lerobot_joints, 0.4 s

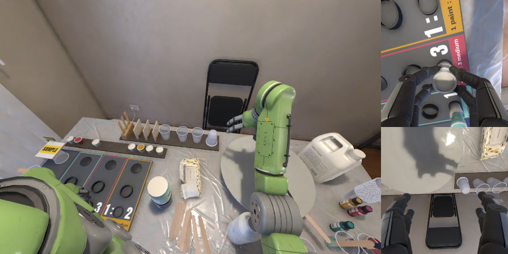R joints -3 -12 87 58 120 148 33, 553 -170 304, 34 2 -94, 0 100 2, 126, tips 18 -74 147, 18 74 147, -18 74 147, -18 -74 147. L joints 68 -29 66 71 52 -137 -32, 210 523 77, 0 0 -100, -96 26 0, 17, tips 19 16 146, 18 -16 146, -18 -17 146, -18 16 145. Torso joints 687. Base. Camera 109 12 791, 65 9 -75, 14 -99 0
{"right_j1.pos": -3.3, "right_j2.pos": -11.7, "right_j3.pos": 86.8, "right_j4.pos": 57.6, "right_j5.pos": 119.7, "right_j6.pos": 148.0, "right_j7.pos": 33.1, "right_grip.pos": 100, "right_thumb_x.pos": 18.4, "right_thumb_y.pos": -73.8, "right_thumb_z.pos": 146.7, "right_index_x.pos": 18.4, "right_index_y.pos": 73.7, "right_index_z.pos": 146.7, "right_middle_x.pos": -18.4, "right_middle_y.pos": 73.7, "right_middle_z.pos": 146.7, "right_ring_x.pos": -18.4, "right_ring_y.pos": -73.7, "right_ring_z.pos": 146.7, "left_j1.pos": 68.4, "left_j2.pos": -29.1, "left_j3.pos": 65.7, "left_j4.pos": 70.7, "left_j5.pos": 51.8, "left_j6.pos": -136.9, "left_j7.pos": -32.0, "left_grip.pos": 13, "left_thumb_x.pos": 18.6, "left_thumb_y.pos": 16.2, "left_thumb_z.pos": 145.8, "left_index_x.pos": 18.4, "left_index_y.pos": -16.4, "left_index_z.pos": 145.6, "left_middle_x.pos": -18.4, "left_middle_y.pos": -16.7, "left_middle_z.pos": 145.6, "left_ring_x.pos": -18.4, "left_ring_y.pos": 16.3, "left_ring_z.pos": 145.0, "t1.pos": 686.6, "forward.pos": 0.0, "left.pos": 0.0, "turn_left.pos": 0.0}

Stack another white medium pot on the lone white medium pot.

{"right_j1.pos": -3.3, "right_j2.pos": -11.7, "right_j3.pos": 86.8, "right_j4.pos": 57.6, "right_j5.pos": 119.7, "right_j6.pos": 148.0, "right_j7.pos": 33.1, "right_grip.pos": 100, "right_thumb_x.pos": 18.4, "right_thumb_y.pos": -73.8, "right_thumb_z.pos": 146.7, "right_index_x.pos": 18.4, "right_index_y.pos": 73.6, "right_index_z.pos": 146.7, "right_middle_x.pos": -18.4, "right_middle_y.pos": 73.6, "right_middle_z.pos": 146.7, "right_ring_x.pos": -18.4, "right_ring_y.pos": -73.6, "right_ring_z.pos": 146.7, "left_j1.pos": 68.5, "left_j2.pos": -28.4, "left_j3.pos": 63.3, "left_j4.pos": 71.1, "left_j5.pos": 49.9, "left_j6.pos": -134.3, "left_j7.pos": -34.0, "left_grip.pos": 2, "left_thumb_x.pos": 17.9, "left_thumb_y.pos": 11.5, "left_thumb_z.pos": 143.7, "left_index_x.pos": 18.4, "left_index_y.pos": -10.5, "left_index_z.pos": 143.6, "left_middle_x.pos": -18.4, "left_middle_y.pos": -9.9, "left_middle_z.pos": 143.6, "left_ring_x.pos": -18.4, "left_ring_y.pos": 10.5, "left_ring_z.pos": 143.1, "t1.pos": 686.7, "forward.pos": 0.0, "left.pos": -0.1, "turn_left.pos": 0.0}
